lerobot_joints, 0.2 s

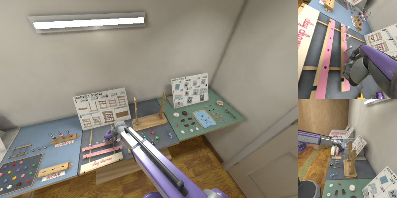R joints -40 74 127 26 -50 -52, 512 476 9, -2 -7 -100, 18 98 -7, 0, tips 18 39 102, 20 54 101, 7 32 70, -8 29 64, -17 31 56. Torso joints 689. Base. Camera 62 173 877, 74 2 -67, 2 -100 0
{"j1.pos": -40.2, "j2.pos": 74.0, "j3.pos": 127.2, "j4.pos": 26.4, "j5.pos": -50.0, "j6.pos": -52.2, "grip.pos": 0, "thumb_x.pos": 18.3, "thumb_y.pos": 38.6, "thumb_z.pos": 102.4, "index_x.pos": 20.2, "index_y.pos": 53.9, "index_z.pos": 101.0, "middle_x.pos": 6.9, "middle_y.pos": 32.5, "middle_z.pos": 69.6, "ring_x.pos": -7.6, "ring_y.pos": 28.9, "ring_z.pos": 64.4, "little_x.pos": -16.8, "little_y.pos": 31.2, "little_z.pos": 56.5, "t1.pos": 688.8, "forward.pos": 0.0, "left.pos": 0.0, "turn_left.pos": 0.0}

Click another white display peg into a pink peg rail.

{"j1.pos": -40.3, "j2.pos": 73.9, "j3.pos": 127.6, "j4.pos": 26.2, "j5.pos": -49.9, "j6.pos": -52.1, "grip.pos": 0, "thumb_x.pos": 18.3, "thumb_y.pos": 38.1, "thumb_z.pos": 102.9, "index_x.pos": 20.3, "index_y.pos": 54.7, "index_z.pos": 101.0, "middle_x.pos": 6.9, "middle_y.pos": 32.1, "middle_z.pos": 70.3, "ring_x.pos": -8.1, "ring_y.pos": 28.9, "ring_z.pos": 64.9, "little_x.pos": -16.3, "little_y.pos": 31.2, "little_z.pos": 57.0, "t1.pos": 688.3, "forward.pos": 0.0, "left.pos": 0.1, "turn_left.pos": 0.0}
